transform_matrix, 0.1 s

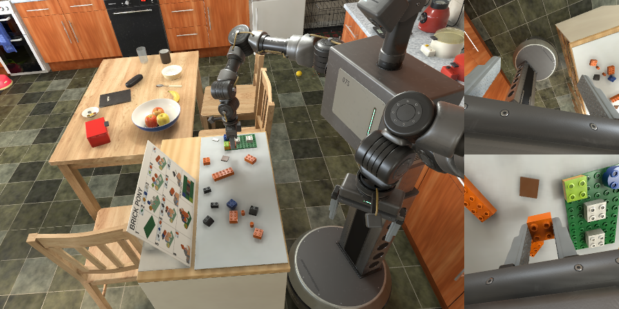R 412 -421 95, 1 0 -100, -29 -96 0, 30. L 350 338 463, 0 0 -100, 64 -77 0, 110. Base. Camera 701 633 1078, -18 -70 -69, -94 33 -8
right matrix: 0.958 -0.286 0.005 0.412 -0.286 -0.958 0.003 -0.421 0.004 -0.004 -1.000 0.095; gripper: 0.030
left matrix: 0.771 0.637 -0.003 0.350 0.637 -0.771 -0.002 0.338 -0.004 0.000 -1.000 0.463; gripper: 0.110
base: 0.000 0.000 0.000

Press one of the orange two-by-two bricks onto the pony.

right matrix: 0.961 -0.278 -0.002 0.387 -0.278 -0.961 -0.002 -0.467 -0.001 0.002 -1.000 0.095; gripper: 0.001
left matrix: 0.770 0.637 -0.003 0.351 0.637 -0.770 -0.002 0.339 -0.004 0.000 -1.000 0.462
